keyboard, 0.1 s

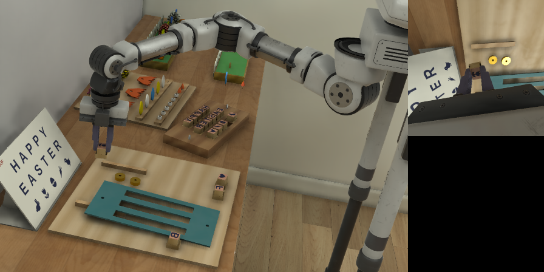R -156 767 1298, -1 100 0, 100 1 -1, 20. Base. Camera 1661, 6 48 88, 99 -13 0

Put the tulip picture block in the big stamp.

> d16 r1 w15 q7 x10
